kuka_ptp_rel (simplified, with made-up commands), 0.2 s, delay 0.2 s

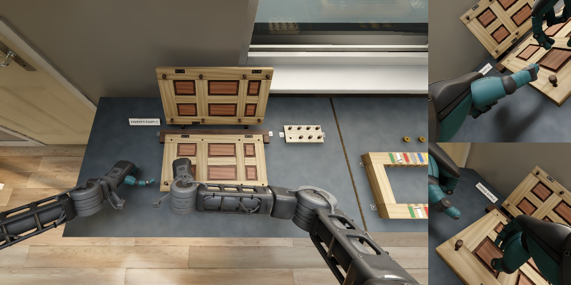R joints 35 9 -84 104 0 -87 74, 359 119 83, 1 0 -100, 98 22 1, 26, tips 14 26 124, 24 67 125, 6 67 125, -10 40 65. L joints 45 84 -96 128 4 -36 78, 354 313 63, 0 0 -100, -98 21 0, 0, tips 109 -41 66, 20 -42 64, 5 -40 64, -10 -38 59. Torso joints 427. Base. Head 0 69. Camera 216 0 786, 36 0 -93, 0 -100 0

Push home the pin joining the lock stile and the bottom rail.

R: PTP_REL {A1 0.47, A2 6.73, A3 2.28, A4 2.79, A5 2.63, A6 3.12, A7 -1.08}
R: GRIP(26.1)
L: PTP_REL {A1 -2.02, A2 -7.24, A3 0.32, A4 1.56, A5 -1.73, A6 -11.07, A7 4.96}
